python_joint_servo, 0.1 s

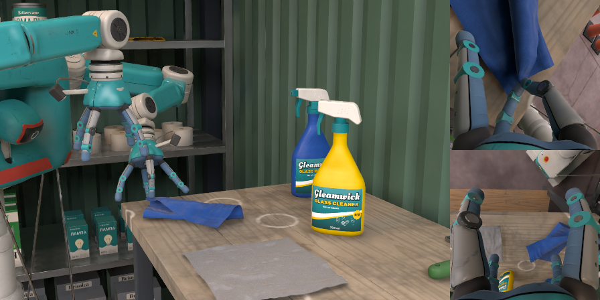R joints 94 38 -67 100 100 -96 -8, 413 -69 1075, 0 0 -100, 0 100 0, 126, tips 0 -73 123, 72 0 123, 0 72 123, -72 0 123. L joints 58 65 -71 139 -130 61 46, 366 150 920, 35 -39 -85, 59 -62 53, 0, tips 0 0 122, 83 0 119, 0 -9 125, -75 0 121. Torso joints 462. Camera 996 -903 1278, -38 90 -21, 92 39 -1
right.servo_j([1.644, 0.663, -1.163, 1.743, 1.749, -1.684, -0.137])
right.gripper.move(0.126)
right.move_thumb(0.000, -0.073, 0.123)
right.move_index(0.072, 0.000, 0.123)
right.move_middle(0.000, 0.072, 0.123)
right.move_ring(-0.072, 0.000, 0.123)
left.servo_j([1.012, 1.129, -1.239, 2.420, -2.269, 1.060, 0.801])
left.gripper.move(0.000)
left.move_thumb(0.000, 0.000, 0.122)
left.move_index(0.083, 0.000, 0.119)
left.move_middle(0.000, -0.009, 0.125)
left.move_ring(-0.075, 0.000, 0.121)
torso.move(0.462)

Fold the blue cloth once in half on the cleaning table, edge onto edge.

left.servo_j([0.974, 1.157, -1.246, 2.441, -2.304, 1.043, 0.798])
left.move_thumb(0.000, -0.023, 0.104)
left.move_index(0.085, 0.000, 0.117)
left.move_middle(0.000, 0.027, 0.093)
left.move_ring(-0.076, 0.000, 0.121)
